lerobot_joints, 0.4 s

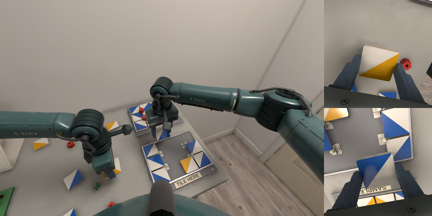R joints 77 13 -89 84 -102 87 -132, 464 1 120, 0 1 -100, -40 92 1, 55. L joints 84 51 -104 130 -105 79 14, 326 171 115, 0 0 -100, -92 -39 0, 55. Torso joints 488. Base. Head 0 42. Camera 113 0 572, 74 0 -67, 0 -100 0
{"right_j1.pos": 77.4, "right_j2.pos": 12.8, "right_j3.pos": -88.7, "right_j4.pos": 84.0, "right_j5.pos": -101.9, "right_j6.pos": 86.7, "right_j7.pos": -132.1, "right_grip.pos": 50, "left_j1.pos": 84.4, "left_j2.pos": 50.7, "left_j3.pos": -103.7, "left_j4.pos": 129.8, "left_j5.pos": -104.7, "left_j6.pos": 78.7, "left_j7.pos": 13.7, "left_grip.pos": 50, "t1.pos": 488.1, "forward.pos": 0.0, "left.pos": 0.0, "turn_left.pos": 0.0, "pan.pos": -0.1, "tilt.pos": 42.4}

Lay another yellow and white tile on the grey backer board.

{"right_j1.pos": 73.8, "right_j2.pos": 13.6, "right_j3.pos": -91.3, "right_j4.pos": 82.7, "right_j5.pos": -105.1, "right_j6.pos": 82.5, "right_j7.pos": -132.4, "right_grip.pos": 41, "left_j1.pos": 84.4, "left_j2.pos": 50.8, "left_j3.pos": -103.7, "left_j4.pos": 129.9, "left_j5.pos": -104.7, "left_j6.pos": 78.7, "left_j7.pos": 13.7, "left_grip.pos": 41, "t1.pos": 488.2, "forward.pos": 0.1, "left.pos": -0.1, "turn_left.pos": 0.0, "pan.pos": -0.2, "tilt.pos": 42.4}
